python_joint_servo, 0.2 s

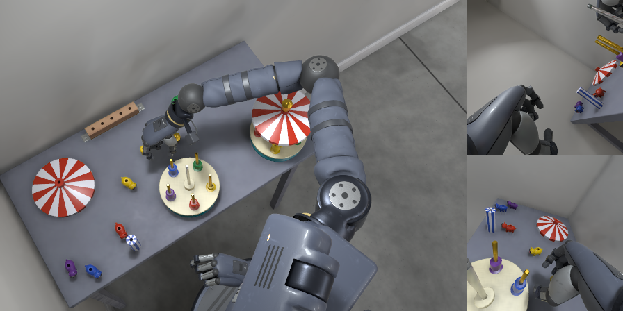R joints 80 50 -97 98 101 -41 -8, 526 -132 910, -18 15 -97, 63 77 0, 21, tips 15 22 124, 15 72 126, 6 44 74, -10 40 66, -21 39 60. L joints -21 -2 -75 112 -115 -105 57, 240 44 931, 51 61 -60, -63 -21 -75, 25, tips 16 -19 107, 17 -75 107, 6 -43 74, -10 -40 66, -21 -39 59. Torso joints 709. Base. Camera 104 154 2216, 19 -30 -94, -77 -63 4
right.servo_j([1.399, 0.876, -1.684, 1.703, 1.756, -0.713, -0.136])
right.gripper.move(0.021)
right.move_thumb(0.015, 0.022, 0.124)
right.move_index(0.015, 0.072, 0.126)
right.move_middle(0.006, 0.044, 0.074)
right.move_ring(-0.010, 0.040, 0.066)
right.move_little(-0.021, 0.039, 0.060)
left.servo_j([-0.373, -0.030, -1.309, 1.963, -2.006, -1.829, 0.986])
left.gripper.move(0.025)
left.move_thumb(0.016, -0.019, 0.107)
left.move_index(0.017, -0.075, 0.107)
left.move_middle(0.006, -0.043, 0.074)
left.move_ring(-0.010, -0.040, 0.066)
left.move_little(-0.021, -0.039, 0.059)
torso.move(0.709)
base.move(0.000, 0.000, 0.000)

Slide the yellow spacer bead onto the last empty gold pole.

right.servo_j([1.320, 0.761, -1.601, 1.454, 1.952, -0.837, -0.475])
right.gripper.move(0.020)
right.move_ring(-0.010, 0.041, 0.066)
left.move_thumb(0.016, -0.020, 0.107)
left.move_index(0.017, -0.074, 0.107)
left.move_middle(0.006, -0.044, 0.074)
